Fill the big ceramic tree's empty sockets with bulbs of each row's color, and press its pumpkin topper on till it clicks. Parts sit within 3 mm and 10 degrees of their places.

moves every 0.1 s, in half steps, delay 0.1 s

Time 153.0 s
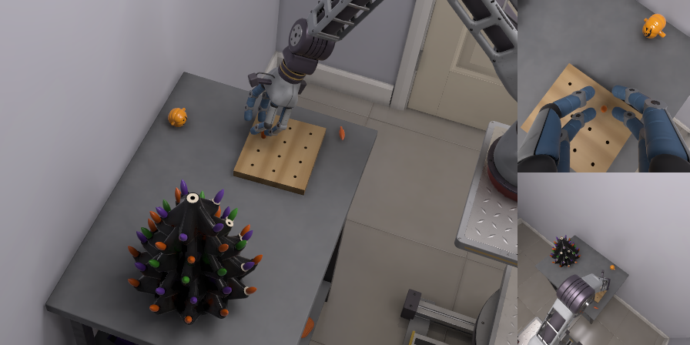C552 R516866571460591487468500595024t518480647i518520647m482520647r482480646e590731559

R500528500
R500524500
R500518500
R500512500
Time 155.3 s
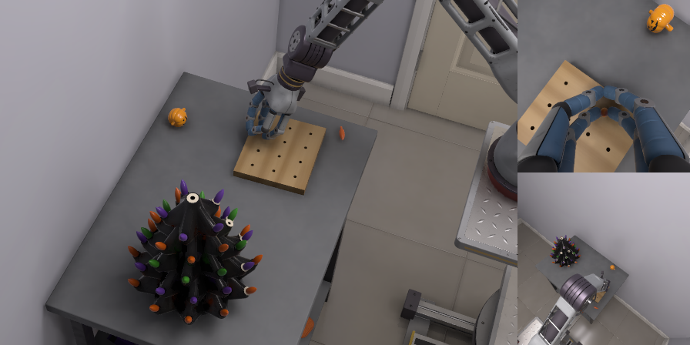C552 R516870571460591487468500595000t518494646i518506646m482512647r482488647e588733560

R494442485506472503500
R489454475511454505500i500497499
R488464467515438506500
R488468463517430510500
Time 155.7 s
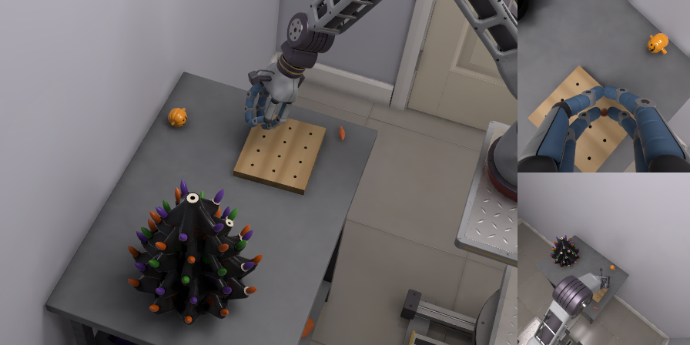C552 R515859568460590484452495588000t518494646i518507646m482512647r482488648e593727557

R487472459517426512500
R485474459515424512500
R485474459515424512500
R485472459515426512500
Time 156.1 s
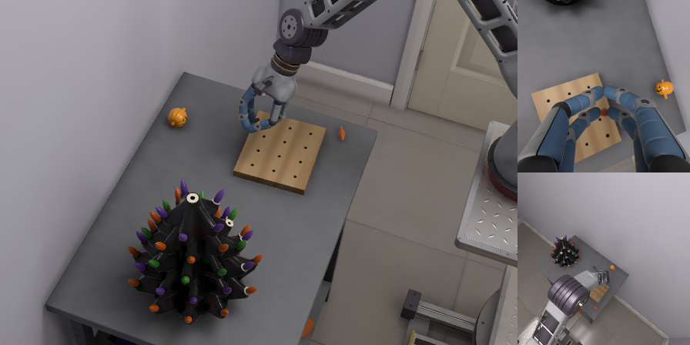C552 R513853560464590476417481552000t518494646i518507646m482512647r482488648e594726554

R487470459515426512500
R487470459515426512500
R487470457516426514500
R487470457516426514500
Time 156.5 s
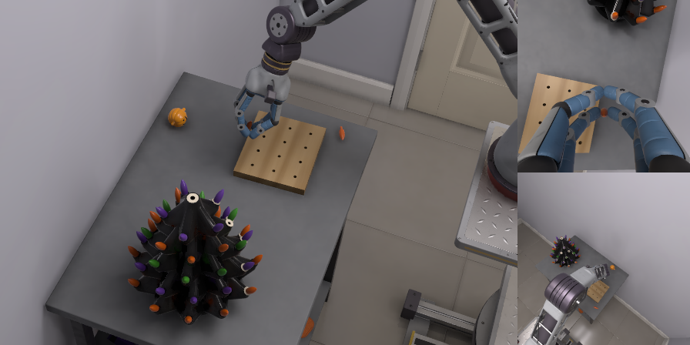C552 R510847552471591469405470502000t518494646i518507646m482512647r482488648e594725551

R487470457516426514500
R487472457515426512500
R489472457515426512500
R487472459515426512500
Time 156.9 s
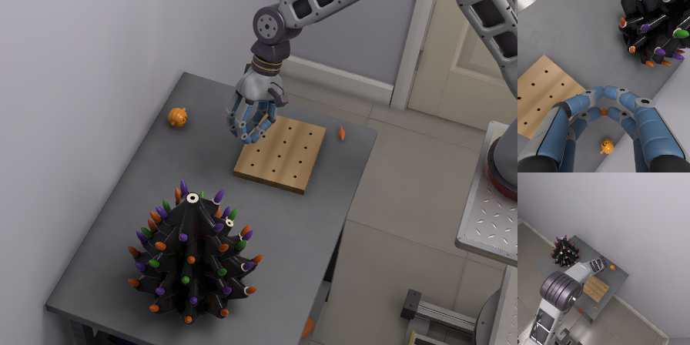C552 R508841543479592466421464451000t518494646i518507646m482512647r482488648e593725547

R489470457516426514500
R487472457516426514500
R489472457513426513500
R487474457513426511500
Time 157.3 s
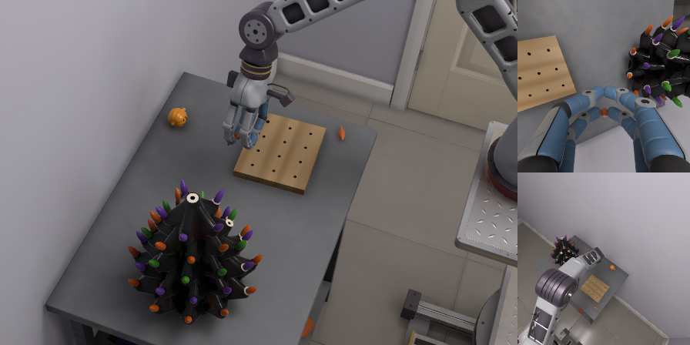C552 R506836534487594468460466415000t518494646i518507646m482512647r482488648e592725542

R487472455515426512500
R487470455515426512500
R487470455515426512500
R487470457515426510500
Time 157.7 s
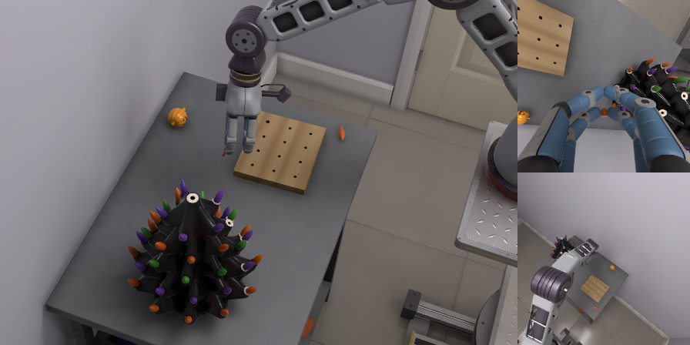C552 R504830525495596474510475404000t518494646i518507646m482512647r482488648e590726536

R489470455515426512500
R489468457515426512500
R489470457515428512500
R487474459515430510500
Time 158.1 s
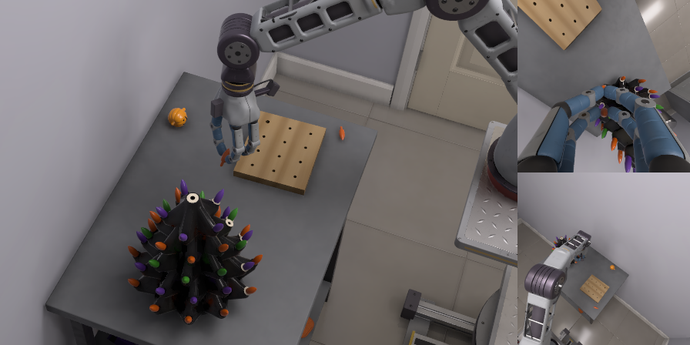C552 R501824517498599483559488420000t518494646i518507646m482512647r482488648e590726530

R487488459513440509500
R488502461509452507500
R488520467505472506500
R489532473502488502500
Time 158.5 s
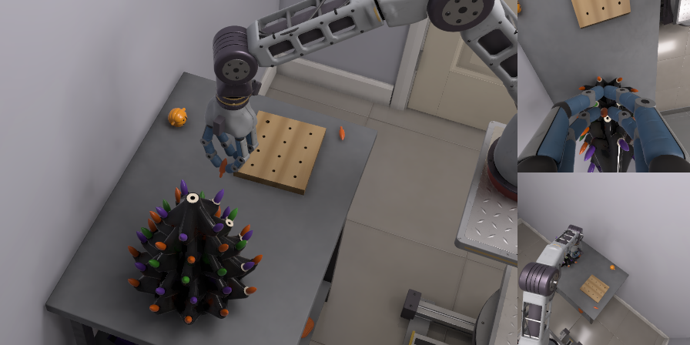C552 R499821509497600491587498451000t518494646i518507646m482512647r482488648e589727524

R492532483
R495522489
hold
hold
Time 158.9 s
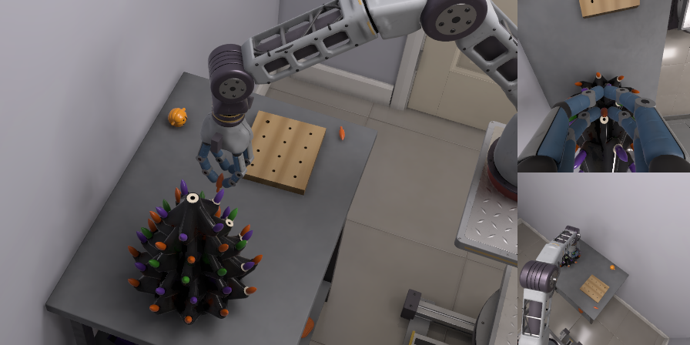C552 R497826505497600492590499456000t518494646i518507646m482512647r482488648e586730522

hold
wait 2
R498498498
R497498494
R495496491
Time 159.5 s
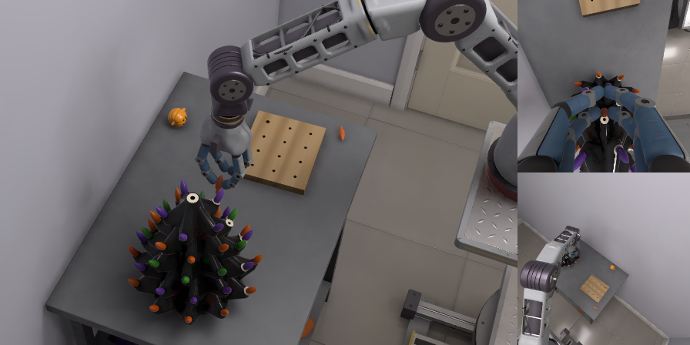C552 R497827504497600492590499456000t518494646i518507646m482512647r482488648e586730521

R495496489
R495496489
R497496490
R497496490
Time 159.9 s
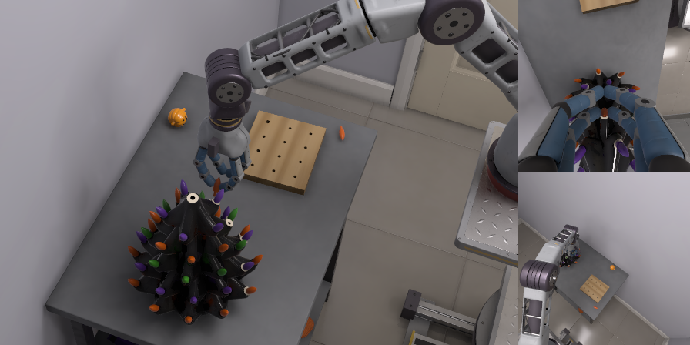C552 R496826502497600492590499456000t518494646i518507646m482512647r482488648e585730520

R495496491
R495498491
R495498493
R497500492
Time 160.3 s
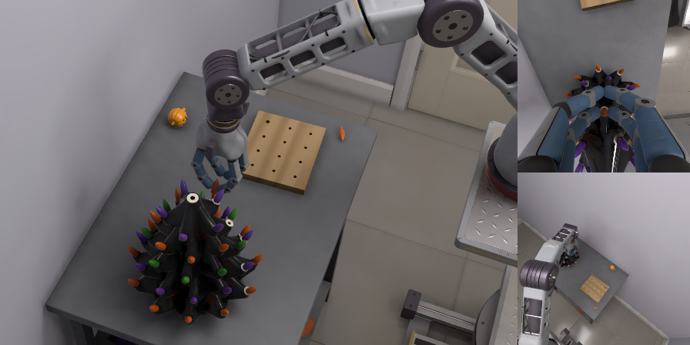C552 R495825501497600492590499456000t518494646i518507646m482512647r482488648e585731520

R497502494
R500504496
R498504498
R500504498
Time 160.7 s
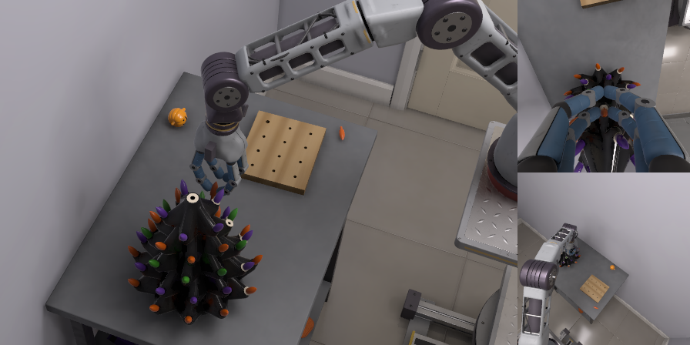C552 R495826499497600492590499456000t518494646i518507646m482512647r482488648e585732519

R498506498
R500506498
R498506498
R498506496
